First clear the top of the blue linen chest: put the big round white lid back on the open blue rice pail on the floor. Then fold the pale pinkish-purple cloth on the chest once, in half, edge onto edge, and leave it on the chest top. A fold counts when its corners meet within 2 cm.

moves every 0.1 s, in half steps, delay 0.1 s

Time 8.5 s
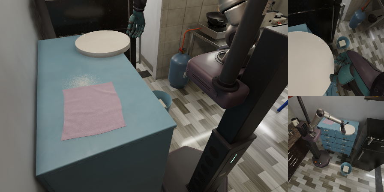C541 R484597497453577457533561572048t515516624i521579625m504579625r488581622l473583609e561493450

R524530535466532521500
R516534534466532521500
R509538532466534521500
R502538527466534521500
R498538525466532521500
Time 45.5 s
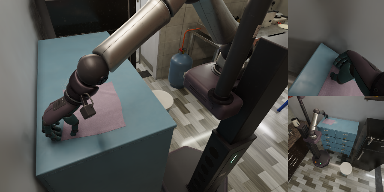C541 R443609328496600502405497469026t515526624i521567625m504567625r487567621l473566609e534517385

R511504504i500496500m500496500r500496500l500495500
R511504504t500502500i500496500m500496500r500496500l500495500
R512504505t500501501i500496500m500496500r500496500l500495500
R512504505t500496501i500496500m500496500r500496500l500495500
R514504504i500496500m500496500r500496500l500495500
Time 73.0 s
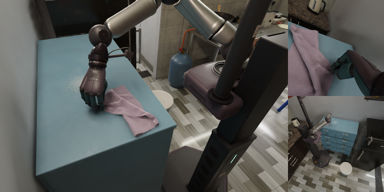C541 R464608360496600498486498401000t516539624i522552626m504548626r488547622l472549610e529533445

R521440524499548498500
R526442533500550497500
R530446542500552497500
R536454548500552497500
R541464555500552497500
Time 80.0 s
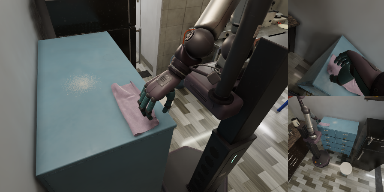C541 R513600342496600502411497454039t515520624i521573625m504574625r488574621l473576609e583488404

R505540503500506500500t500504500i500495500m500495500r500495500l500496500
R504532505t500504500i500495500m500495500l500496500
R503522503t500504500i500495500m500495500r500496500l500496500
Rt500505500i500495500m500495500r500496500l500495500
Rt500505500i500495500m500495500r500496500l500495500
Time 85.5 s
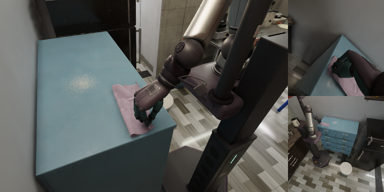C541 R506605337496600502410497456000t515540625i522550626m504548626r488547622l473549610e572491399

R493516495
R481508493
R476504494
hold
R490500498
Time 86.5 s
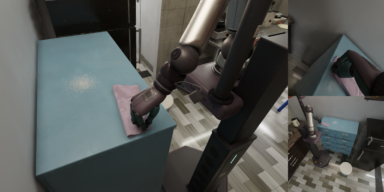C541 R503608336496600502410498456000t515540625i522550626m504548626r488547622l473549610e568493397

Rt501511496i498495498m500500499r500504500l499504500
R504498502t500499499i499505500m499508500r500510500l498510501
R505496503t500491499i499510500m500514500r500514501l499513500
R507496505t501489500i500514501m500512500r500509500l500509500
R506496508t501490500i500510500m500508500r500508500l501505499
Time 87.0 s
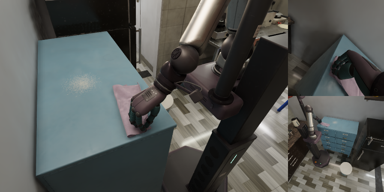C541 R503607336496600502410498456006t515537624i521557626m504558625r488558622l471560610e568492397

R507496515500504500500t500496500i500504499l501504499
R506496532500516500500m500501500
R504498549500528500500i500499500
R504500564500536500500
R504500570500536500500
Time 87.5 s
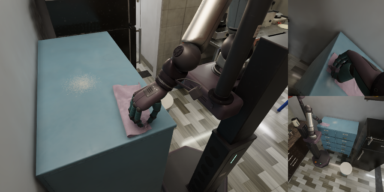C541 R504607341497600502407498464018t515530624i521563625m504563625r488563622l472565609e571492398

R503502578500532500500
R502502582500526500500
R498502585500520500500
R497502583
R495502580
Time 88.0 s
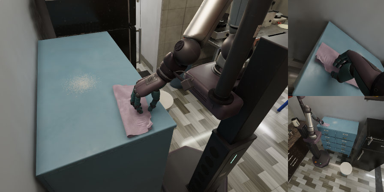C541 R504607356497600503402498483018t515530624i521563626m504563625r488563622l472565609e576490400

R495504575
R497502555501502502500
hold
hold
R503500503500500500500
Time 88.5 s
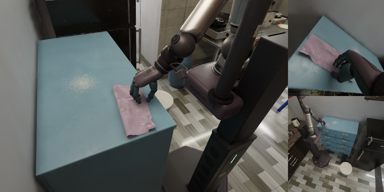C541 R503608367497600503401497485018t515530624i521563626m504563625r488563622l472565609e579489403

hold
hold
hold
R514494498494496492500
R526490497486492486500
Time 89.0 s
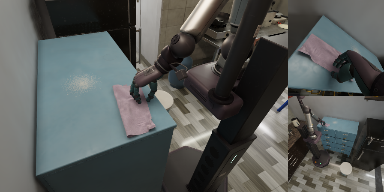C541 R503608367497600503401497485018t515530624i521563626m504563625r488563622l472565609e579489403

R535490492481490484500
R537492487483490486500
R528504490488494492500
R518512493493496495500
R503514497497494497500
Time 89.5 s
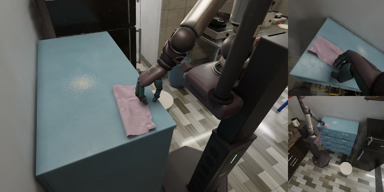C541 R509607365506600494402504479018t515530624i521563626m504563625r488563622l472565609e583488407

R491510502499490498500
R481504505500486500500
R478500508500484500500
R477500507500482500500
R477500507500482500500
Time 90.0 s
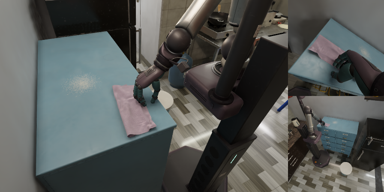C541 R506609366507600494404505472017t515530624i521563626m504562625r488563622l472565609e578489409

R477500507498482501500m500502501
R477498507498484501500
Rm500503501
hold
R498500501
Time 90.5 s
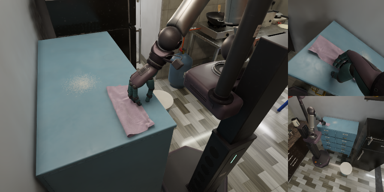C541 R502608367508600494408505462017t515530624i521563626m504563625r488563622l472565609e572491417

hold
Rm499502501
hold
R501496502t500495500i500506500m499508501r500506500l500506500
R503476503502502509500m500509501
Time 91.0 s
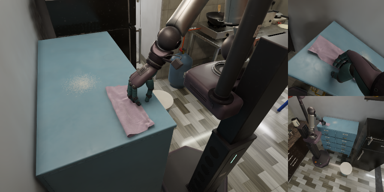C541 R502609367508600494408505462018t515530624i521563626m504563625r488564622l472565609e571491418

R501456510504506515500m500509501
R490452535507510518500m501502500
R478460563507514515500m501498499
R463476589507516512500
R457486601508516509500m500498500
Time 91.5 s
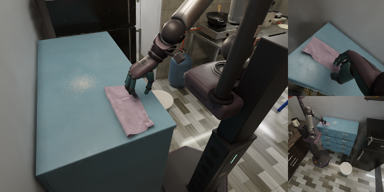C541 R499602372499600497406498467029t515525624i521568626m504570625r488569622l473571609e580489415

R454492607506516508500
R459494603506514508500
R469494575
R483496545503506503500
hold
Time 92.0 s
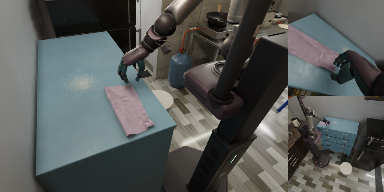C541 R490601391494600501403495476029t515525624i521569626m504569626r488569622l473571609e580489419

hold
hold
hold
R500516500502490493500t500505500i500494500m500494500r500495500l500495500
R496530498504482486500
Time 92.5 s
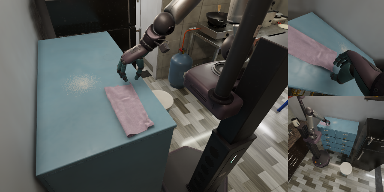C541 R490601392495600502403495475027t515526624i521567626m504568626r488568622l472570609e580489420

R493540501503478482500i500494500m500494500r500495500l500495500
R493536501503478485500t500504500i500494500m500494500r500495500l500495500
R496528501501484489500t500504500i500494500m500494500r500495500
R500518500i500494499m500494499r500495500l500496500
R502508499t500504500i500494499m500494499r500495500l500496500
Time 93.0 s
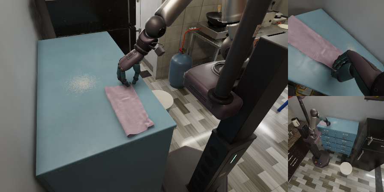C541 R489607392504600503407505464011t515533624i521558626m504559626r488561622l472563609e571494430

Rt500504500i500494500m500494500r500495500l500496500
Rt500504500r500495500l500496500
Rt500504500i500495500m500495500r500494500l500496500
Rt500504500i500494499m500495500r500494500l500496500
R503496500t500505500m500495500r500494500l500496500
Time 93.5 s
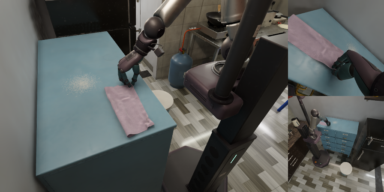C541 R489608392504600504407505463000t515537625i521551626m504550626r487551622l472556609e569495432

R502480496500498500500t500506500r500495500l500496500
R499462493t500508499l500495500
R491446486498496501500t500507498m500497499l500495500
R486438483498496501500t501512495i499492497m500496497
R473434478498494501500t501517493i498489496m501494497
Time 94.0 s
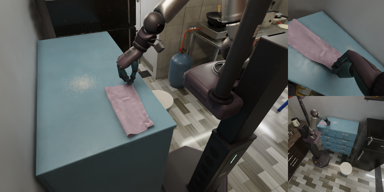C541 R487601391504600503408505461000t515539625i522551626m504548626r487547622l472549609e572494434

R464436473498494501500t501518493
R450438469498494501500
R442442465498494501500
R431450461
R424456459498494501500
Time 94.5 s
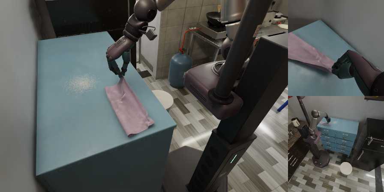C541 R479591385503600503409504458000t515539625i520550625m505547626r487547622l472549609e570496435

R417466457
R411476457498494504500
R410486458
R410496458500494503500
R411506460
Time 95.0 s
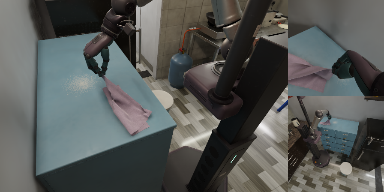C541 R462585377502600502411503455000t515539625i520550625m505547626r487547622l472548609e557501435

R412516461498494501500
R416524466
R422532469497494503500e419564487
R431538474e427562488
R439546481500494503500
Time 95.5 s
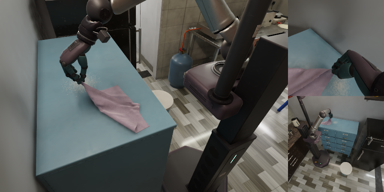C541 R445589370502600501412502452000t515539625i520550625m505547626r487547622l472548609e540511432

R449548483500496503500
R457550486500496503500
R468548490500496503500
R475548495500496503500
R483548499498496501500
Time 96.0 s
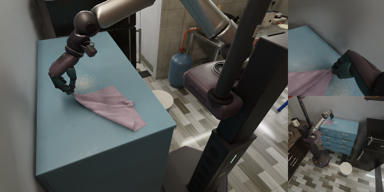C541 R434600367501600501414501449000t515539625i520550625m505547626r487547622l472548609e528523430

R487544500
R494532500498498501500
hold
hold
hold
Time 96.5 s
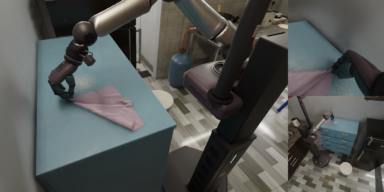C541 R432606367500600500415500448000t515539625i520550625m505547626r487547622l472548609e526527430

hold
hold
hold
hold
R504498499
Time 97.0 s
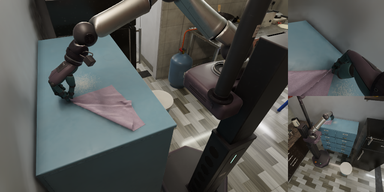C541 R432606367500600500415500448000t515539625i520550625m505547626r487547622l472548609e526527430

hold
hold
hold
R500500497t502514495i500493497m500499498r500503500l499503501
R497502497t501500499i501506501m499511501r499514502l498512502
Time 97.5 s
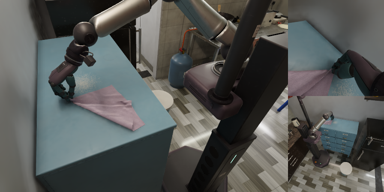C541 R433606367500600500415500448000t515539625i520550625m505547626r487547622l472549609e526527430

R495504497t500484500i500518502m499523501r499523502l499523501
R492502496t500479499i500526500m500525500r499528501l500523500
R493494498t500480499i500522498r501517498l501515499
R496482498t500490499i500513498m500509499r501508498l501508499
R502458499500498500500t500497500l501505499
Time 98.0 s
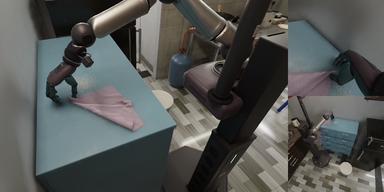C541 R431607367500600500415500448040t515519624i521574625m504573625r487576623l471574610e525528429

R512438498500494500500i500501500
R538438499500484503500m500501500
R567452499500470503500
R592470498500460503500e537486566
R602480497500456503500
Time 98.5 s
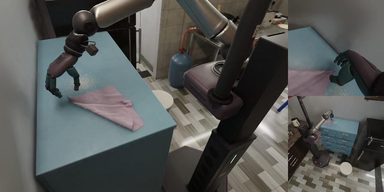C541 R436597367499600500420499440044t515517624i521576625m504576625r487576622l472579609e528524432

R608486498498454504500
R608486498498454504500
R608488498497452503500
R605492498498452501500
R601498496498452501500
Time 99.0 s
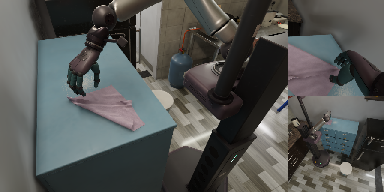C541 R456595367497600498442497418044t515517624i521576625m504576625r487576622l472579609e536523446

R597504497498452501500
R590510498498452501500
R585516499498452501500e506546550
R581520500498454501500e502550546
R580522498498454501500
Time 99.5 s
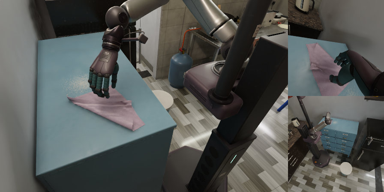C541 R474596366496600497472496404044t515517624i521576625m504576625r487576622l472579609e540528457

R578524500498454501500
R574522498498454501500
R556516498498466501500
R533508499
hold
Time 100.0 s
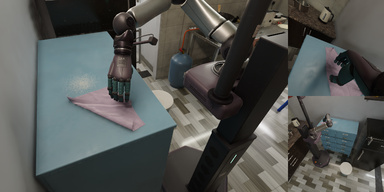C541 R487601366496600495499495400044t515517624i521576625m504576625r487576622l472579609e541537464

hold
hold
hold
R504514499t500505500i500495500m500495500r500494500l500495500
R504530499
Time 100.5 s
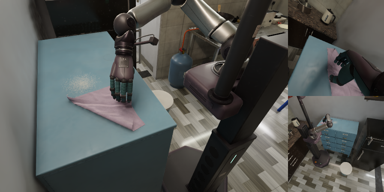C541 R488601366497600494501494400042t515518624i521575625m504575625r487575622l472578609e540538465

R503540497t500505500m500495500r500494500l500495500
R503540495t500504500i500496500m500495500r500494500l500495500
R503528495t500504500i500496500m500495500r500494500l500495500
R504516492t500504500i500496500m500495500r500494500l500495500
R504506492t500504500i500496500m500495500r500494500l500495500
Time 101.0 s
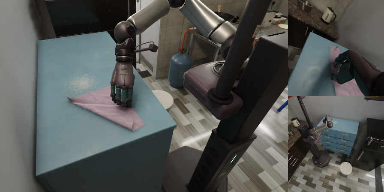C541 R488608366497600494501494400027t515525624i521568625m504567625r487565622l472569609e539540465

R505502490t500504500i500496500m500495500r500494500l500495500
Rt500505500i500496500m500495500r500494500l500495500
R505498493t500505500i500496500m500495500r500494499l500495500
R504498492t500505500i500496500m500495500r500494499l500495500
R504498492t500505500i500496500m500494500r500494500l500495500
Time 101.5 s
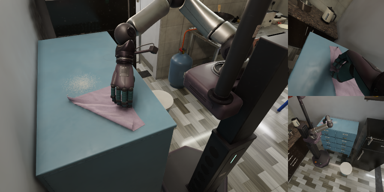C541 R488608365497600494501494400015t515531624i521563625m504560626r487557622l472562609e538540464

R504498492t500505500i500495500m500494500r500495500l500495500
R504498492t500505500i500495500m500494500r500495500l500495500
R504498492t500505500i500495500m500494500r500495500l500495500
Rt500505500i500495500m500494500l500494500
R503500495t500505500i500495500m500495500l500494500
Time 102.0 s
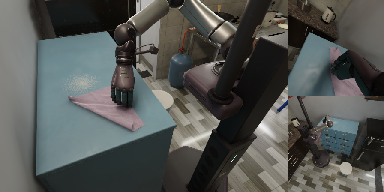C541 R488608363497600494501494400000t515538625i521556625m504551626r487549622l472554609e538540463

R503496495500502500500t500507500i500494500m500496499
R501478492502512499500t500508499i500494499
R497456484502524499500
R490440472503534500500t500510496i499494498m500496498
R480432457503542500500t500516494i499491496m501495497e516420450
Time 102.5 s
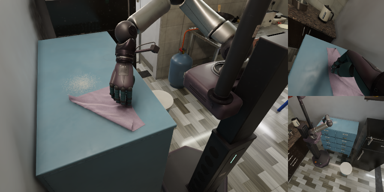C541 R488604362497600495494495400000t516539626i522553627m504548626r487547622l472549609e538536462

R470434439502544499500t501519492i499489495m501495497e506420430
R458440423502546499500t501519493i499489496e496422409
R451450411502546499500
R445462400502546499500
R442476397502546499500
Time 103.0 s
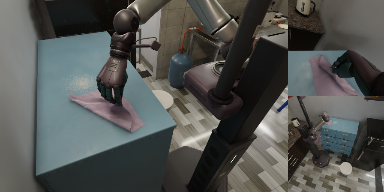C541 R480593349497600498465497406000t516541625i522553626m504547625r487547622l472549609e539521448

R442490394500546500500
R442504397500546500500
R446518402500544500500
R452532412500544500500
R457542424500542500500
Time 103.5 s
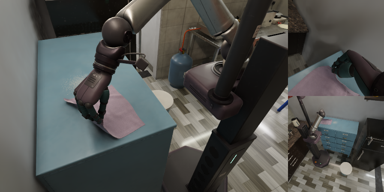C541 R469593329499600499438499421000t516541625i522553626m504547625r487547622l472549609e536513422

R467550442502540499500
R475554455502538499500
R484554472500534500500
R490548482500530500500
R495534491500522500500
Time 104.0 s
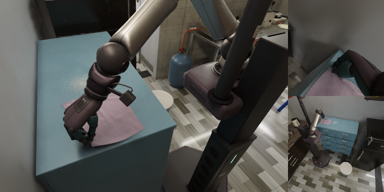C541 R463603319500600500420500440000t516541625i522553626m504547625r487547622l472549609e534513401

hold
hold
hold
hold
hold
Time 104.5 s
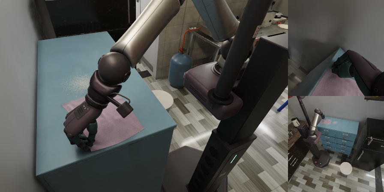C541 R462607318500600500416500446000t516541625i522553626m504547625r487547622l472549609e535513395

hold
hold
R503500503
hold
hold
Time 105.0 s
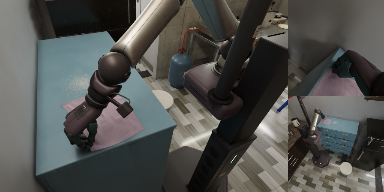C541 R462607318500600500416500446000t516541625i522553626m504547625r487547622l472549609e535513395

hold
hold
R511486509
R521472519
R533464530
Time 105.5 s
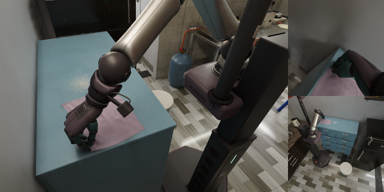C541 R462606318500600500416500446000t516541625i522553626m504547625r487547622l472549609e535513396

R544466539e532464535
R550474547e539462537
R557482552e544462536
R559490552e547462531
R561496551e546464527
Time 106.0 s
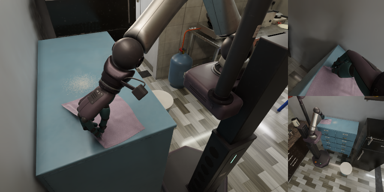C541 R471601326500600500416500446000t516541625i522553626m504547625r487547622l472549609e542506402

R561502545e545468519
R558508538e542474512
R543508524e529484507
hold
R512502505
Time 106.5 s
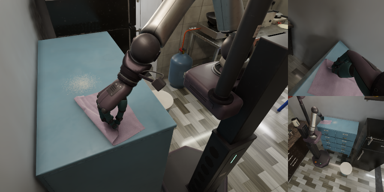C541 R481601334500600500416500446000t516541625i522553626m504547625r487547622l472549609e551499405

R505500503
hold
hold
R516500500
R527502498
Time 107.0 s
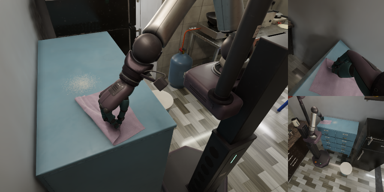C541 R482602334500600500416500446000t516541625i522553626m504547625r487547622l472549609e552499406

R537502497
R539502496
R530502498
hold
hold
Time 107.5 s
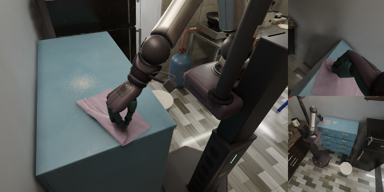C541 R488602334500600500416500446000t516541625i522553626m504547625r487547622l472549609e556497404

hold
R503498500
hold
R503498500
hold
